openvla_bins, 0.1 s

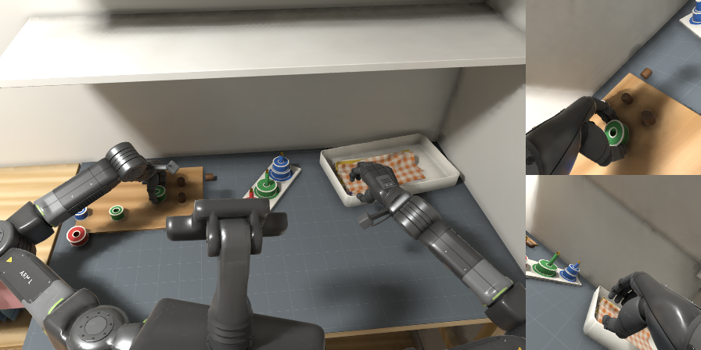R 240 30 1090, -20 20 96, -24 -96 15, 30, tips 15 24 124, 21 69 125, 4 69 125, -13 70 122, -28 72 109. L -290 48 1189, -1 75 66, -7 66 -75, 40, tips 15 -17 124, 24 -72 125, 6 -72 125, -10 -40 58, -21 -40 53. Base. Camera 855, 1 -74 -67

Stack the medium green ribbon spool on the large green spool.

128 128 128 128 128 128 80 128 128 128 128 128 128 128 128 128 128 128 128 128 128 128 128 125 126 128 128 128 67 128 128 128 128 128 128 128 128 128 128 128 128 128 127 127 128 128 128
